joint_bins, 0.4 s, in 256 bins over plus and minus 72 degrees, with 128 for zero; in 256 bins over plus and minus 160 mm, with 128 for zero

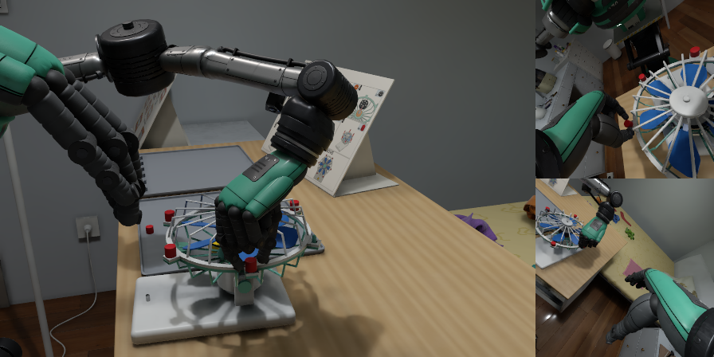R joints 106 79 -50 126 -80 90 -154, 420 -239 322, 0 0 -100, 91 42 0, 96, tips 15 -12 123, 21 106 124, 4 106 125, -13 107 122, -28 104 102. L joints 115 12 -107 54 140 -98 -112, 543 29 141, 4 0 -100, 89 46 4, 8, tips 16 -32 125, 16 -64 126, 7 -45 63, -10 -43 56, -22 -42 51. Torso joints 159. Base. Camera 574 -510 442, -2 94 -34, 100 2 -1

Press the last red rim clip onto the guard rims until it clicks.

128 128 128 128 128 128 128 255 128 128 128 128 128 128 128 128 128 128 128 128 128 128 128 129 128 129 127 128 127 129 26 127 129 128 127 129 128 128 129 135 128 130 135 128 131 132 128 128 128 128
